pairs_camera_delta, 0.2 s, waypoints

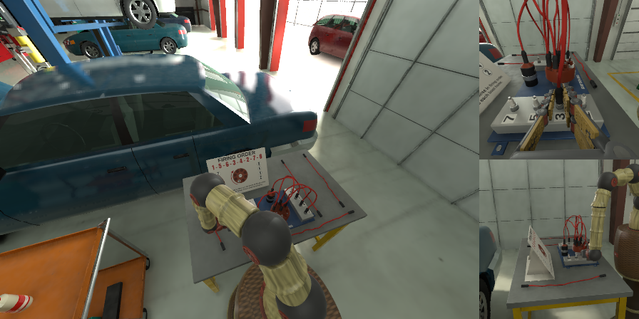R 90 348 958, 90 2 44, 31 68 -66, 17. Base. Camera 1009, 0 -70 -71

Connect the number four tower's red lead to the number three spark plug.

position x=+1 y=+1 z=+0 grip=+10 | base forward=+0 left=+0 turn_left=+0.0
